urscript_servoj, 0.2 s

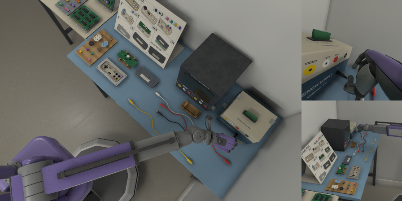R joints 33 78 159 119 29 -85, 701 -496 65, 47 -31 -82, 13 -90 42, 7, tips 17 30 104, 18 66 105, 7 36 86, -8 31 78, -19 32 70. Torso joints 607. Base. Camera 370 -277 1056, 22 21 -95, 64 -77 -2
servoj([0.5691, 1.3686, 0.159, 2.0761, 0.5019, -1.4906])
rq_move(237)
set_thumb([0.017, 0.030, 0.104])
set_index([0.018, 0.066, 0.105])
set_middle([0.007, 0.036, 0.086])
set_ring([-0.008, 0.031, 0.078])
set_little([-0.019, 0.032, 0.070])
set_torso([0.607])
set_base([0.000, 0.000, 0.0000])

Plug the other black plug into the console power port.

servoj([0.5819, 1.3668, 0.119, 2.0304, 0.4025, -1.4798])
rq_move(231)
set_thumb([0.017, 0.028, 0.104])
set_middle([0.007, 0.036, 0.087])
set_little([-0.018, 0.032, 0.071])
set_base([0.000, 0.000, 0.0003])
